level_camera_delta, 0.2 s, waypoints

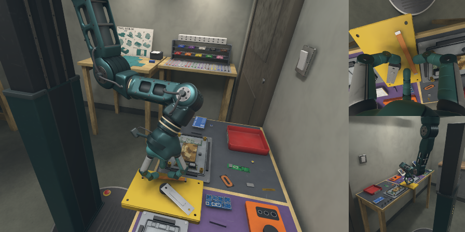R -8 423 415, 1 100 4, 81 -3 59, 30, tips 0 -23 137, 20 12 137, -20 12 137. Base. Camera 1305, 3 48 88, 100 -6 0

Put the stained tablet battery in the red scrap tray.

R500492501500484499501t500500500m500500500 B500500500
